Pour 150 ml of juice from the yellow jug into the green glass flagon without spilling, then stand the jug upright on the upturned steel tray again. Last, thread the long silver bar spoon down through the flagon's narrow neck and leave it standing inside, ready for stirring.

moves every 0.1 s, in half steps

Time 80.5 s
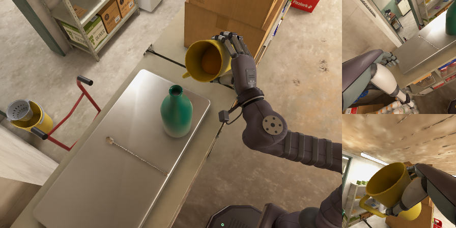C565 R526628357450547573515422561095t515489641i521598641m504599641r487600636l472596621e634657279 L496633214500600500587500450114t515524637i521391641m504391640r487390636l472389618e555655166

R441490480522506484500
R450488466519506485500
R460488465516504488500
R471490470511502491500e469512520
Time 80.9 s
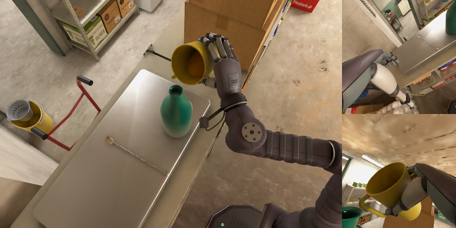C565 R516626355457543580509414551095t515489641i521598641m504599641r487600636l472596621e626659284 L496633214500600500587500450114t515524637i521391641m504391640r487390636l472389618e555655166

R485492481508502494500
hold
R500496494
hold
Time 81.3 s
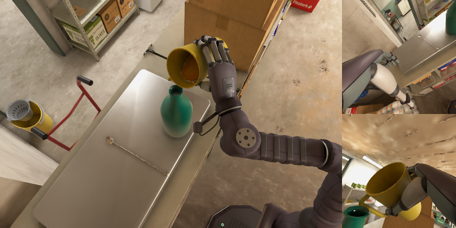C565 R514626354459541581507413548095t515489641i521598641m504599641r487600636l472596621e623660286 L496633214500600500587500450114t515524637i521391641m504391640r487390636l472389618e555655166

hold
hold
Rt498539501r502492500
hold
